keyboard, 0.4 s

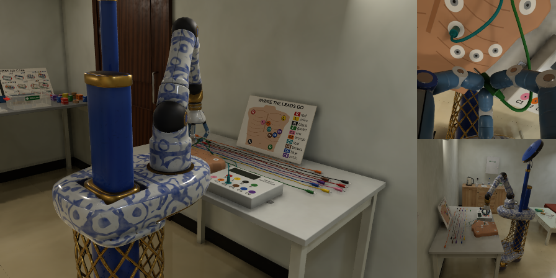R -40 469 1567, 7 100 -6, 72 -9 -69, 10, tips 0 -12 131, 12 7 132, -12 6 132. Base. Camera 614, 1 28 96, 100 -3 0

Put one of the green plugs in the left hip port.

> a50 f5 s42 k12 l12 x10
